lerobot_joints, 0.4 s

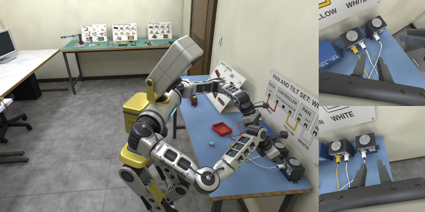R joints 72 12 -63 82 -133 74 31, 595 31 946, 56 32 -76, 50 -87 0, 28. L joints 80 50 -71 113 -117 76 44, 524 161 969, 57 -18 -80, -31 -95 -1, 29. Torso joints 350. Base. Camera 379 -784 1627, -34 79 -51, 92 39 -2
{"right_j1.pos": 71.6, "right_j2.pos": 12.5, "right_j3.pos": -62.9, "right_j4.pos": 82.3, "right_j5.pos": -132.7, "right_j6.pos": 74.3, "right_j7.pos": 31.2, "right_grip.pos": 25, "left_j1.pos": 80.0, "left_j2.pos": 49.6, "left_j3.pos": -71.4, "left_j4.pos": 112.8, "left_j5.pos": -117.5, "left_j6.pos": 76.1, "left_j7.pos": 44.2, "left_grip.pos": 26, "t1.pos": 349.7, "forward.pos": 0.0, "left.pos": 0.0, "turn_left.pos": 0.0}

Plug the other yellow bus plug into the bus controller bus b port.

{"right_j1.pos": 71.6, "right_j2.pos": 12.5, "right_j3.pos": -62.9, "right_j4.pos": 82.3, "right_j5.pos": -132.7, "right_j6.pos": 74.3, "right_j7.pos": 31.2, "right_grip.pos": 25, "left_j1.pos": 79.8, "left_j2.pos": 52.2, "left_j3.pos": -68.5, "left_j4.pos": 115.7, "left_j5.pos": -106.1, "left_j6.pos": 71.5, "left_j7.pos": 26.9, "left_grip.pos": 26, "t1.pos": 349.7, "forward.pos": 0.0, "left.pos": 0.0, "turn_left.pos": 0.0}
